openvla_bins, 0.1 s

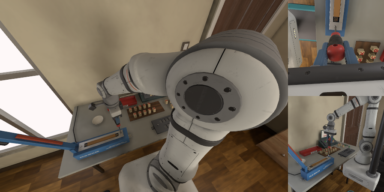R -157 132 554, -2 74 67, -49 -59 64, 31. Base. Camera 724, 0 -74 -67

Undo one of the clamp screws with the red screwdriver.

128 128 128 129 93 97 0 128 128 128
